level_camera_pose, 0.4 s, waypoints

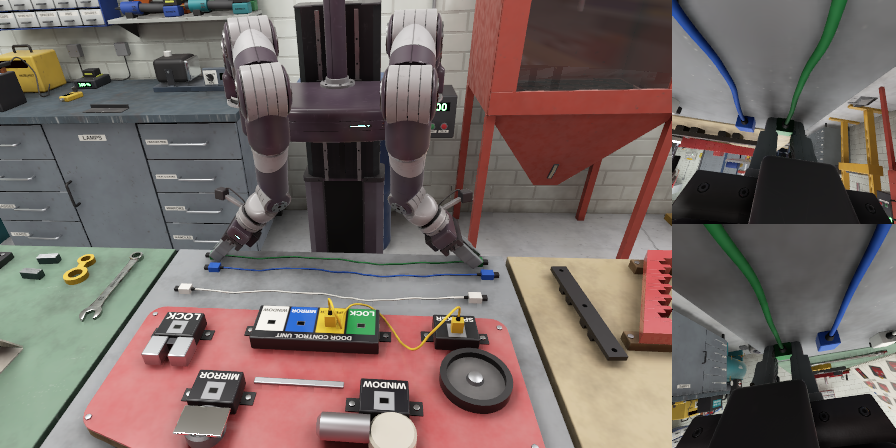R -315 599 865, -70 71 7, -10 0 -99, 19. L 287 599 801, 70 71 -7, 11 -1 99, 19. Base. Camera 618, -2 52 85, 100 5 0
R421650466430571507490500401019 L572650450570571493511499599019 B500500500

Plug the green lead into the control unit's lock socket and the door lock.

R421645465434574506484494401000 L570644449567574494504504600000
